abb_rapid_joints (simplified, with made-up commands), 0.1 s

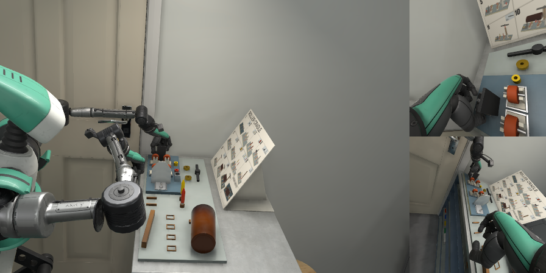R joints 111 19 -80 115 73 -76 54, 405 121 983, 0 0 -100, 71 71 0, 11, tips 18 28 106, 17 66 108, 6 43 74, -9 40 66, -21 39 59. L joints 111 77 -98 85 66 -62 45, 593 527 898, 1 1 -100, -86 -51 -1, 11, tips 17 -28 107, 17 -66 108, 7 -44 74, -10 -40 66, -21 -39 60. Torso joints 171. Base. Camera 260 -1162 1648, 28 89 -35, 96 -26 10
T_ROB_R: MoveAbsJ [110.8,18.7,-80.0,114.7,72.7,-75.8,54.1], v10, fine, tool0;
T_ROB_R: g_MoveTo 11.4;
T_ROB_R: Set_thumb [17.8,28.2,106.0];
T_ROB_R: Set_index [17.3,65.8,108.0];
T_ROB_R: Set_middle [6.3,43.4,74.2];
T_ROB_R: Set_ring [-9.5,40.0,66.3];
T_ROB_R: Set_little [-21.2,38.9,59.2];
T_ROB_L: MoveAbsJ [110.6,77.4,-97.6,85.3,65.9,-61.8,44.5], v10, fine, tool0;
T_ROB_L: g_MoveTo 11.3;
T_ROB_L: Set_thumb [17.4,-28.5,106.6];
T_ROB_L: Set_index [17.4,-65.8,107.8];
T_ROB_L: Set_middle [6.5,-43.7,74.4];
T_ROB_L: Set_ring [-9.6,-40.1,65.9];
T_ROB_L: Set_little [-21.1,-39.0,59.7];
Set_torso [170.6];
Set_base [0.0,0.0,0.0];

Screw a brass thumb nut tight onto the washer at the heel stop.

T_ROB_R: Set_thumb [17.7,28.1,106.0];
T_ROB_R: Set_index [17.3,64.9,107.8];
T_ROB_R: Set_middle [6.3,43.7,73.7];
T_ROB_R: Set_ring [-9.5,39.9,66.3];
T_ROB_R: Set_little [-21.0,38.9,59.3];
T_ROB_L: MoveAbsJ [112.1,77.1,-95.8,84.8,66.8,-64.7,42.8], v150, fine, tool0;
T_ROB_L: g_MoveTo 11.2;
T_ROB_L: Set_thumb [17.5,-28.8,105.9];
T_ROB_L: Set_index [17.3,-65.7,107.7];
T_ROB_L: Set_middle [6.5,-43.8,74.6];
T_ROB_L: Set_ring [-9.7,-40.1,65.3];
T_ROB_L: Set_little [-21.0,-38.9,59.7];
